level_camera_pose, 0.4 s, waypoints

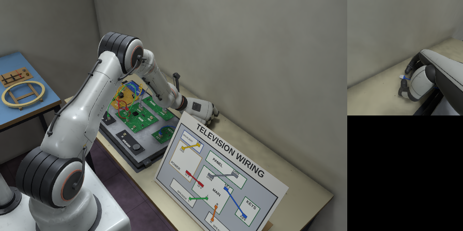R 135 964 1066, 13 86 50, 97 0 -25, 12, tips 24 43 155, 24 91 157, 9 61 105, -14 57 94, -30 55 84. Base. Camera 967, 0 67 74, 100 0 0
R534741517513586550597500475012t500500500i500500500m500500500r500500500l500500500 B500500500

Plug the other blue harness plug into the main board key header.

R534742518513586550597500475012i501499500
